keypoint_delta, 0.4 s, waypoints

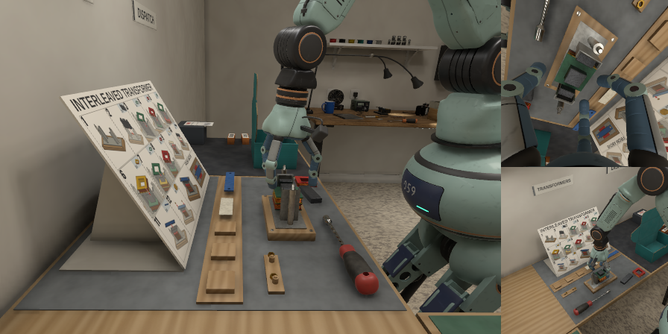R 67 217 599, -8 100 1, -100 -8 -5, 71, tips 0 -70 146, 26 15 147, -26 15 146. Base. Camera 311, 1 31 95, 100 -3 0

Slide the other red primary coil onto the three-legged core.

R526464576502500497502502499t500500500i500500500m500500500 B500500500
